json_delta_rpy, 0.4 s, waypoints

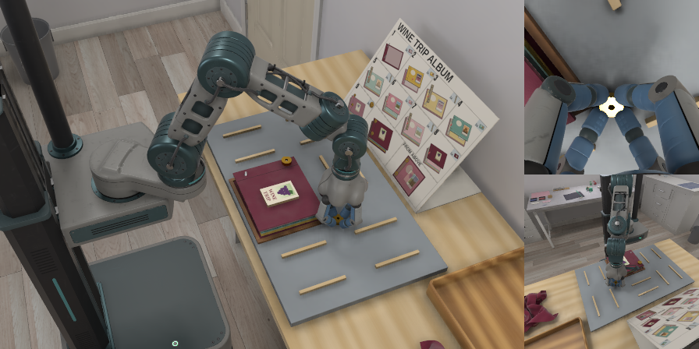R 511 -288 38, 0 0 -100, 27 -96 0, 17, tips 0 -18 157, 18 0 157, 0 19 157, -19 0 157. Base. Camera 59 -1006 1111, 23 63 -74, 94 -35 0

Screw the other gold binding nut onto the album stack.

{"arm": {"position": {"x": -0.3, "y": 0.0, "z": 31.0}, "rotation": {"roll": 0.0, "pitch": 0.0, "yaw": 0.5}, "grip": 0.02, "thumb": {"thumb_x": 0.0, "thumb_y": 12.5, "thumb_z": -6.0}, "index": {"index_x": -17.5, "index_y": 0.0, "index_z": -9.6}, "middle": {"middle_x": 0.0, "middle_y": -19.6, "middle_z": -10.5}, "ring": {"ring_x": 18.5, "ring_y": 0.0, "ring_z": -9.5}}}
